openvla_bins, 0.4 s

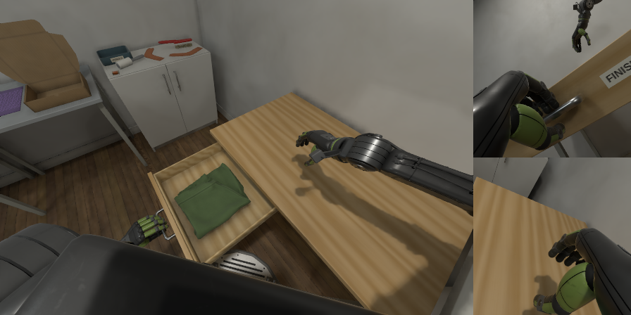R 234 -15 577, -11 44 89, -17 -89 42, 60, tips 15 9 124, 21 84 125, 4 85 126, -13 85 122, -27 87 109. L -281 274 633, 72 -12 69, -39 75 54, 22, tips 15 -29 124, 21 -66 125, 4 -67 125, -12 -66 122, -27 -69 109. Base. Head 13 53. Camera 1375, 0 -61 -79

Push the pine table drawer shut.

128 128 128 128 128 128 161 128 128 128 128 128 128 128 128 128 128 128 128 128 128 128 128 128 128 128 128 128 38 128 126 128 128 131 128 128 131 128 129 132 128 128 132 128 128 128 128 128 128
